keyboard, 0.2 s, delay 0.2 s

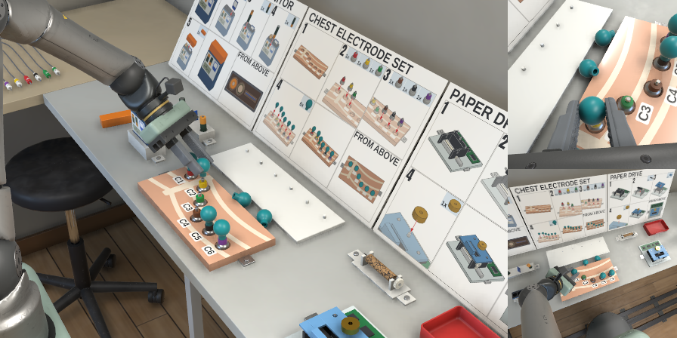R -117 796 1239, 62 69 -36, -49 -1 -87, 26. Camera 1707, -1 55 84, 100 2 0

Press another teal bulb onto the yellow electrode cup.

> a1 f5 x10
